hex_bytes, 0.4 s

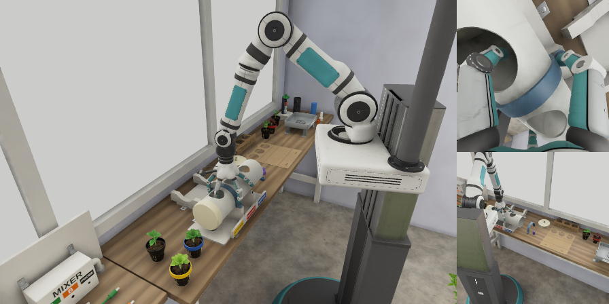R -27 680 990, -2 100 -3, 50 4 87, 158, tips 0 -73 147, 63 -17 146, 69 95 129, -70 94 130, -67 -18 146. Base. Camera 785, -1 44 90, 100 3 0

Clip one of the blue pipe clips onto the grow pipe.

7FD7FB7D08008008000008008008009867CD81E80080080080080080066B7BF81D800800800
